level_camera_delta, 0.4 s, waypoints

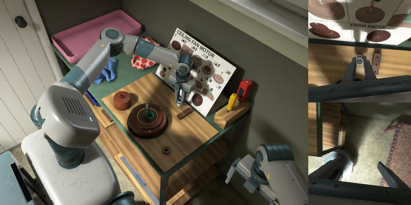R 298 831 301, 0 100 0, 62 0 -79, 128. L 136 1028 876, 0 100 0, 78 0 -63, 22. Base. Camera 1075, 0 76 64, 100 0 0

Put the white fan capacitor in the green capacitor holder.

R500500500500500500500 L469449474500475501490 B500500500
